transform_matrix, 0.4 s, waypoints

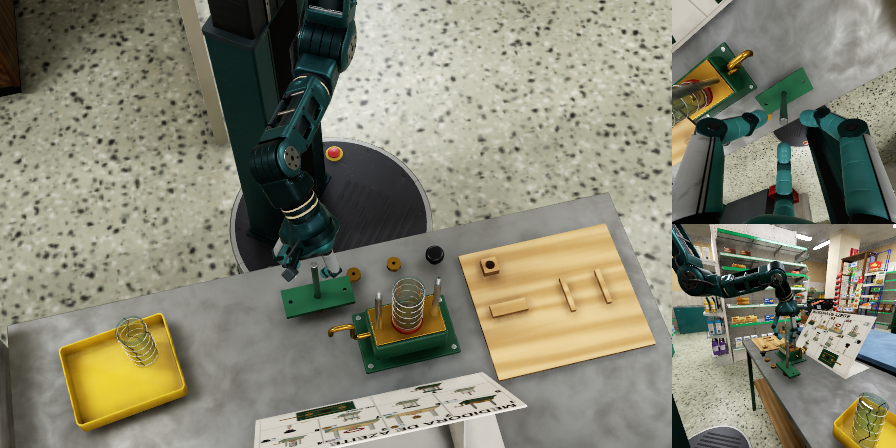R 196 -417 187, 0 0 -100, -92 40 0, 45, tips 0 -31 153, 26 15 152, -26 15 152. Base. Camera 599 -1050 1668, -23 42 -88, 90 42 -4
matrix: -0.397 -0.918 -0.002 0.196 -0.918 0.397 -0.001 -0.417 0.002 0.002 -1.000 0.187; gripper: 0.045; thumb: 0.000 -0.031 0.153; index: 0.026 0.015 0.152; middle: -0.026 0.015 0.152
base: 0.000 0.000 0.000

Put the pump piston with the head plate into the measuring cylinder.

matrix: -0.397 -0.918 -0.002 0.196 -0.918 0.397 0.000 -0.416 0.001 0.002 -1.000 0.136; thumb: 0.000 -0.032 0.152; index: 0.027 0.016 0.152; middle: -0.026 0.016 0.152
